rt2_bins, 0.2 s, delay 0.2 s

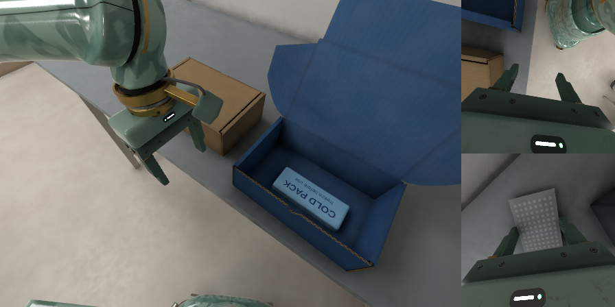R 653 -577 19, 16 -20 -97, -81 -59 -2, 82. L 393 105 101, -9 -11 -99, -82 58 1, 76. Base. Camera 215 6 394, 56 5 -83, 9 -100 0

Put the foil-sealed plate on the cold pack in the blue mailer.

0 128 129 141 128 128 128 75 128 128 128 128 128 128 80 128 128 128
